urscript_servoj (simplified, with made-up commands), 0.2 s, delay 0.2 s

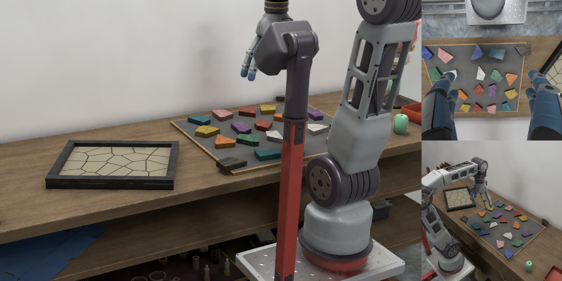R joints -2 -17 111 0 86 -88, 610 12 234, 0 0 -100, 0 100 0, 126, tips 18 -74 147, 18 74 147, -18 74 147, -18 -74 147. Torso joints 176. Camera -587 785 620, 83 -41 -38, -44 -90 1
servoj([-0.0406, -0.2981, 1.9422, -0.0002, 1.4971, -1.5301])
rq_move(0)
set_thumb([0.018, -0.074, 0.147])
set_index([0.018, 0.074, 0.147])
set_middle([-0.018, 0.074, 0.147])
set_ring([-0.018, -0.074, 0.147])
set_torso([0.176])

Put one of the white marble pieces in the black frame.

servoj([-0.0131, -0.2782, 1.9331, -0.0002, 1.4866, -1.5576])
rq_move(19)
set_thumb([0.018, -0.065, 0.147])
set_index([0.018, 0.065, 0.147])
set_middle([-0.018, 0.065, 0.147])
set_ring([-0.018, -0.065, 0.147])
